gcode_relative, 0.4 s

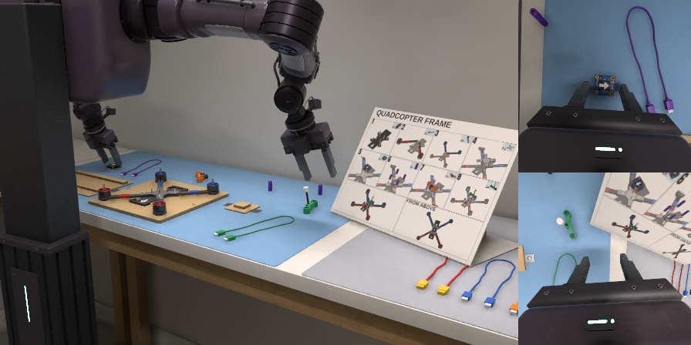R 338 -451 132, 29 -25 -92, -4 -97 25, 57. L 534 383 27, 41 -6 -91, -15 -99 0, 57. Base. Camera -895 -925 494, 86 44 -26, 46 -89 -1

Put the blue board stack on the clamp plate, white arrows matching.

T2 G91 G1 X3.7 Y-0.4 Z-8.4
